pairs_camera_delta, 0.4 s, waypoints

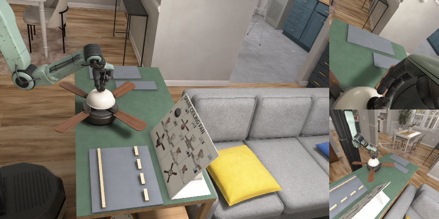R -325 -130 1412, -16 79 60, 28 -54 79, 32, tips 20 30 149, 31 82 150, 8 81 150, -13 48 80. Base. Camera 1014, 16 -78 -60

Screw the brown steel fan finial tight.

position x=-1 y=+0 z=+0 rotation rx=-0.3 ry=+1.6 rz=+1.3 grip=-15 thumb thumb_x=+0 thumb_y=+7 thumb_z=+0 index index_x=+0 index_y=-9 index_z=+0 middle middle_x=+0 middle_y=-8 middle_z=+0 ring ring_x=+0 ring_y=+0 ring_z=+0 | base forward=+0 left=+0 turn_left=+0.0
